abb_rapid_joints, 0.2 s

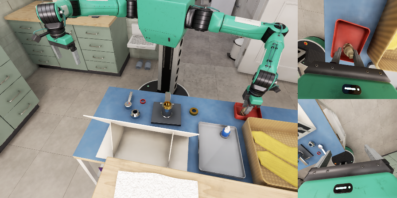R joints 102 33 -85 72 -84 105 -140, 699 -239 302, 0 0 -100, 0 -100 0, 110. L joints 111 99 -120 104 84 -82 112, 399 632 51, -1 1 -100, 96 27 -1, 38. Torso joints 562. Camera 1162 432 759, -61 -31 -72, -44 90 -1
T_ROB_R: MoveAbsJ [102.3,33.3,-84.8,71.6,-83.9,104.5,-140.4], vmax, fine, tool0;
T_ROB_R: g_MoveTo 110.0;
T_ROB_L: MoveAbsJ [110.7,99.0,-119.7,103.8,84.2,-82.2,111.5], vmax, fine, tool0;
T_ROB_L: g_MoveTo 38.0;
Set_torso [561.6];

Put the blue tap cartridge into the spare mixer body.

T_ROB_L: MoveAbsJ [111.2,99.3,-117.8,104.2,84.6,-84.6,111.4], vmax, fine, tool0;
T_ROB_L: g_MoveTo 46.0;
